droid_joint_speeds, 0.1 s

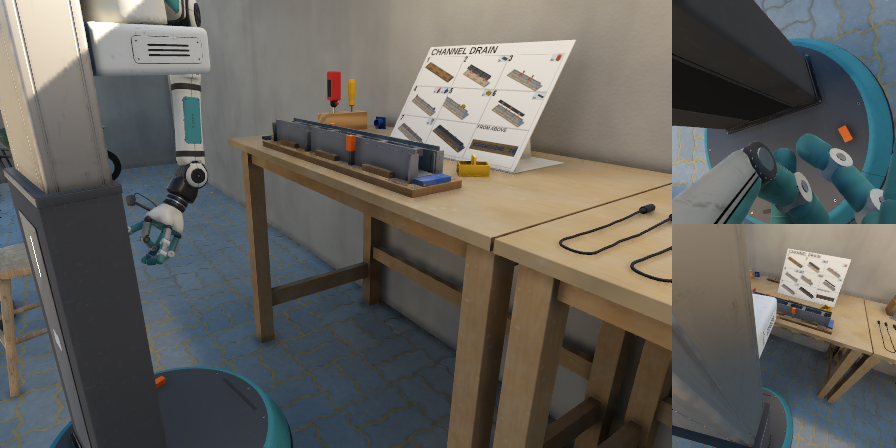R joints -50 92 101 48 35 -14, 81 192 639, -68 -16 -71, 69 16 -70, 25, tips 0 28 100, 101 -33 138, 10 14 142, -10 13 142, -103 -34 138. Torso joints 804. Base. Camera -262 -899 1100, 64 69 -34, 73 -68 -1

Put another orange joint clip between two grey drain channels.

[0.00, 0.00, 0.00, 0.00, 0.00, 0.00, 0.93, 0.000, 0.000, 0.000, -0.029, 0.010, 0.015, -0.014, -0.026, -0.018, 0.013, -0.025, -0.017, 0.023, 0.007, 0.016, 0.000, 0.000, 0.000, 0.00]
